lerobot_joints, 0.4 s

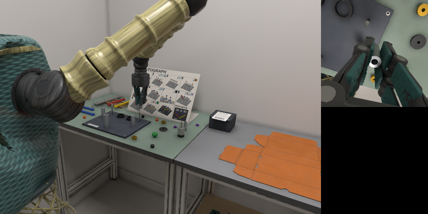R joints 138 37 35 119 -63 -57 55, 635 -200 149, -1 0 -100, 0 -100 0, 13. Torso joints 564. Base. Camera -446 -786 563, 86 37 -34, 41 -91 3
{"j1.pos": 138.1, "j2.pos": 37.1, "j3.pos": 34.5, "j4.pos": 119.3, "j5.pos": -63.4, "j6.pos": -57.1, "j7.pos": 55.4, "grip.pos": 11, "t1.pos": 564.2, "forward.pos": 0.0, "left.pos": 0.0, "turn_left.pos": 0.0}

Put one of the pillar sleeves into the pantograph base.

{"j1.pos": 134.8, "j2.pos": 33.6, "j3.pos": 36.5, "j4.pos": 114.8, "j5.pos": -62.0, "j6.pos": -56.5, "j7.pos": 54.9, "grip.pos": 0, "t1.pos": 565.2, "forward.pos": -0.1, "left.pos": 0.0, "turn_left.pos": 0.0}
